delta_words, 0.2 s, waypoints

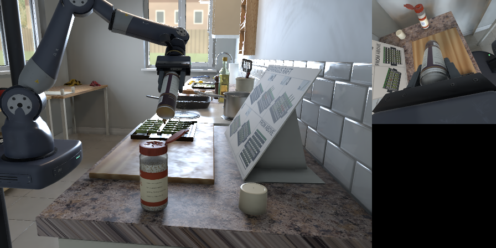R -47 93 862, -7 70 -71, -99 0 10, 53. Base. Camera 285, 0 23 97, 100 -1 0

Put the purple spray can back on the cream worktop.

R left 13 down 1 away 17 close 8 B500500500
